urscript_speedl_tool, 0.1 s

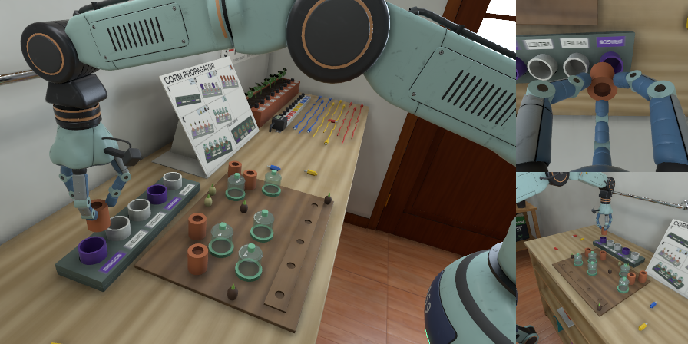R -244 346 445, 1 100 0, -77 1 -64, 31, tips 0 -23 147, 21 12 146, -21 12 147. Base. Camera 481, 5 49 87, 99 -11 0

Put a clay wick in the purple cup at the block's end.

speedl(in_tool([0.007, 0.042, 0.044, 0.00, 0.00, 0.00]), a=5)
rq_move(225)
set_thumb([0.000, 0.000, 0.000])
set_index([0.000, 0.000, 0.000])
set_middle([0.000, 0.000, 0.000])
set_base([0.000, 0.000, 0.00])
